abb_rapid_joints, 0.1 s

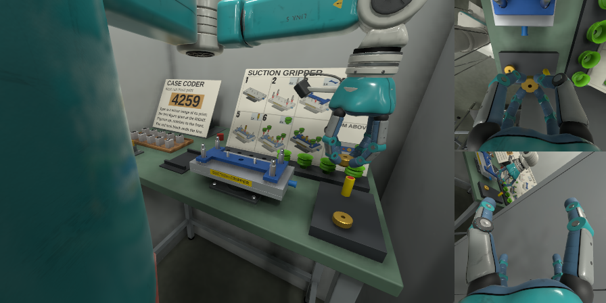R joints 19 36 20 121 101 -78 48, 420 -253 300, 39 91 -16, 91 -36 20, 126, tips 0 -73 123, 72 0 123, 0 72 123, -72 0 123. L joints 71 55 -64 106 -94 91 138, 444 217 121, -1 0 -100, 27 96 0, 20, tips 0 17 122, 17 0 123, 0 -17 123, -17 0 123. Torso joints 504. Base. Head 59 23. Camera 124 79 253, 47 79 -40, 86 -52 0
T_ROB_R: MoveAbsJ [18.7,35.6,20.1,120.8,101.2,-77.8,48.1], vmax, fine, tool0;
T_ROB_R: g_MoveTo 126.1;
T_ROB_R: Set_thumb [0.0,-72.6,123.2];
T_ROB_R: Set_index [72.4,0.0,123.3];
T_ROB_R: Set_middle [0.0,72.4,123.3];
T_ROB_R: Set_ring [-72.4,0.0,123.3];
T_ROB_L: MoveAbsJ [70.9,55.2,-64.5,106.0,-93.7,91.1,138.3], vmax, fine, tool0;
T_ROB_L: g_MoveTo 20.3;
T_ROB_L: Set_thumb [0.0,16.6,122.5];
T_ROB_L: Set_index [17.2,0.0,122.9];
T_ROB_L: Set_middle [0.0,-17.1,122.6];
T_ROB_L: Set_ring [-16.5,0.0,122.5];
Set_torso [504.2];
Set_base [0.0,0.0,0.0];
Set_head [59.0,23.4];

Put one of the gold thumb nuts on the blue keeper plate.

T_ROB_L: MoveAbsJ [71.1,62.7,-61.3,111.6,-89.0,93.5,143.8], vmax, fine, tool0;
T_ROB_L: g_MoveTo 5.8;
T_ROB_L: Set_thumb [0.0,0.5,113.9];
T_ROB_L: Set_index [-6.3,0.0,109.0];
T_ROB_L: Set_middle [0.0,4.5,109.9];
T_ROB_L: Set_ring [5.1,0.0,109.2];
